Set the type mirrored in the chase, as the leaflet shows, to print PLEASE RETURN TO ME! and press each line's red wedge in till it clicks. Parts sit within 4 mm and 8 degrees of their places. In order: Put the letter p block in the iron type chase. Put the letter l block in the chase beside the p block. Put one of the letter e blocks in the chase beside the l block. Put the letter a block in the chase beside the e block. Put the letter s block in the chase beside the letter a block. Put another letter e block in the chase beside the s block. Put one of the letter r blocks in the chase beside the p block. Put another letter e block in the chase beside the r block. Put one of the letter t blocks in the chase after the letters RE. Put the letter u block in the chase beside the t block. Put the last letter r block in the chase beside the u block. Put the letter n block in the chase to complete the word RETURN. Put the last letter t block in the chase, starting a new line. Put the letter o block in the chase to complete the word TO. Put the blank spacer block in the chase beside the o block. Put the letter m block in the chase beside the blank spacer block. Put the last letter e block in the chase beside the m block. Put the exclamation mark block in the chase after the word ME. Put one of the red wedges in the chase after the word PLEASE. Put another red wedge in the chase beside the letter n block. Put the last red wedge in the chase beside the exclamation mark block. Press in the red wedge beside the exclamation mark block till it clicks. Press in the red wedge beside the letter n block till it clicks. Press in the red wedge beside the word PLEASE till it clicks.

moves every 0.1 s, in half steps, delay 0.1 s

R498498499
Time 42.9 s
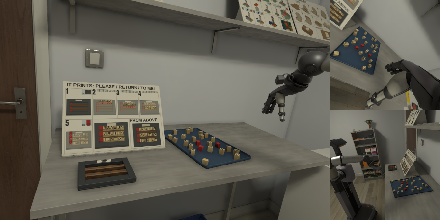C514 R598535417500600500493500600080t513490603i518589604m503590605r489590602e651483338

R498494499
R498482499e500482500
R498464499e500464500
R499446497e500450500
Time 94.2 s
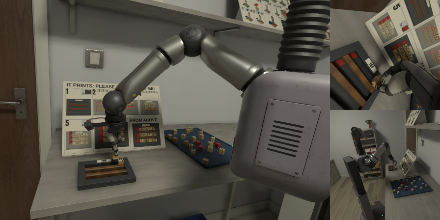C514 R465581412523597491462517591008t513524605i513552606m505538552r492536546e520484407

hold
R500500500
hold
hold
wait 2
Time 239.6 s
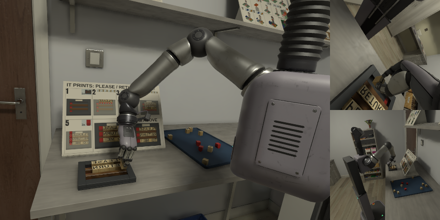C514 R476581397478597509538517409008t513525604i513553605m506538552r492536547e527483418

R501508498498498499500
R504516497496498498500
R504520497
R501520498
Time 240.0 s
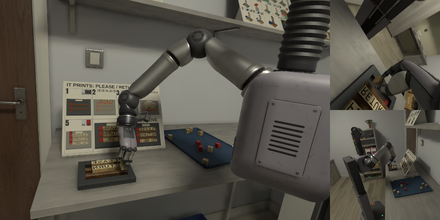C514 R476583397479597507539515409008t512525604i513553605m506538552r492537546e526485419

R499516497
R501514498
R502510496496500500500
R504508497492500498500
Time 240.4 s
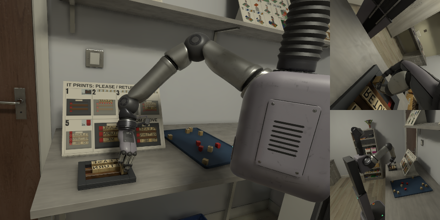C514 R476586397479597507539515409008t512525604i513553605m506538552r492537546e526487420

R502510501485500494500
R502512505480500491500
R501512507478500490500
R502510505481500492500
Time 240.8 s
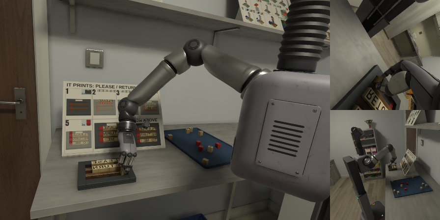C514 R477588397483598496539503408008t512525604i513552605m506538552r492537546e526493424

hold
hold
hold
hold
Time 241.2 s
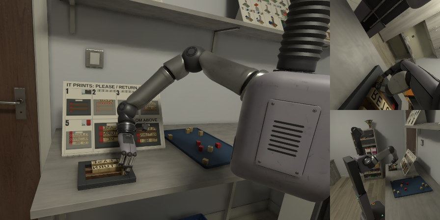C514 R477589397485598491539498408008t512525604i513552605m506538552r492537546e525496425

hold
Rt501506499i501495499
Rt500499500i500499500
Rt500499500i500502500
Rt500497500i500503500
Rt500497500i500504500
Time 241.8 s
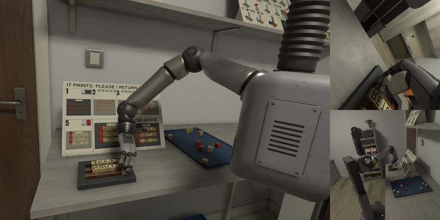C514 R477589398485598491539498408010t512523605i513553605m506538552r492537546e525496425

Rt500497500i500504500
Rt500496500i500504500
R499500497i500504500
hold
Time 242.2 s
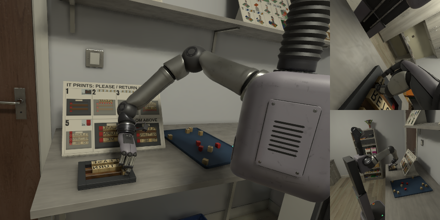C514 R477589397485598491539498408014t512521604i513557605m506538552r492537546e525496425

Rt501496500
Rt500496500i499500500
Ri500499500
R500498500t500495500
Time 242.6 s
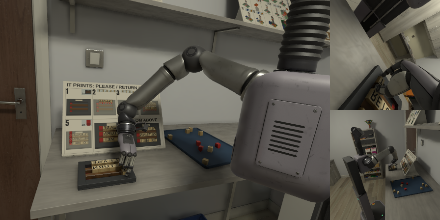C514 R477589397485598491539498408015t512520604i512559605m506538552r492537546e525496425

R500492500
R500484500
R501474498
R518468505502504496500t500497501
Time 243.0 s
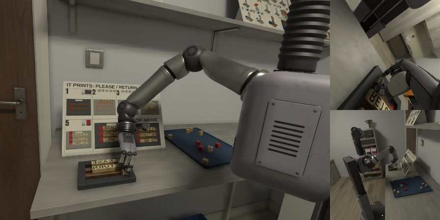C514 R477587397485598491539498408018t512518604i513558605m506538552r492537546e526494425

R551464516505512491500t500499501
R586468530506522485500t500502500m500499504r500499504
R612472540507530479500t500504500m500498506e572438523
R627478546506534476500m500499507r500499504e579440522
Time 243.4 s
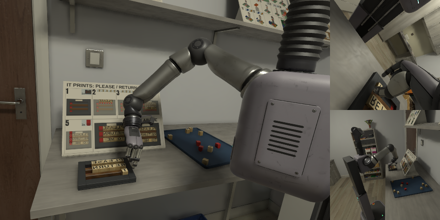C514 R487581401490599495531499405018t512517605i513558605m506537554r492536548e535485428

R634482550506536476500i500501500m500500506r500499505e584446521
R635484553504536475500e588452518
R636486555502536476500r500499504
R637488558502536476500m499500501
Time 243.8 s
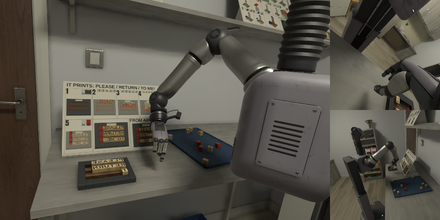C514 R511578411503600499509499400016t512519605i513559605m506537561r492535554e551476432

R636488560501538478500
R635490562501538478500m500500501e585474503
R633490565498538478500m500500501e578480499
R632492567497538480500e570486497
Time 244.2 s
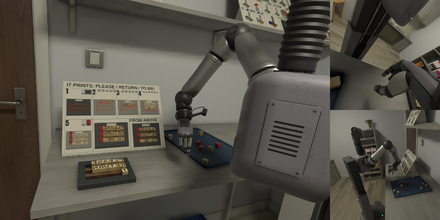C514 R535577422516599497485499401016t512519605i513559605m505537562r492534555e567472433

R632492571496540482500
R631494573496540482500e553498499
R630496575495540484500e530502503
R623496576496536486500e519510508
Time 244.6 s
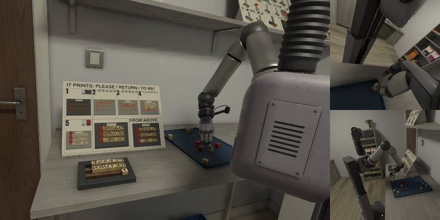C514 R562575436524596487459499409016t512519605i513560605m505537562r492534555e578471433

R615498573498534487500e506516515
R599502565499530490500e507524520
R582506554498526492500e513530523
R557508538498518495500
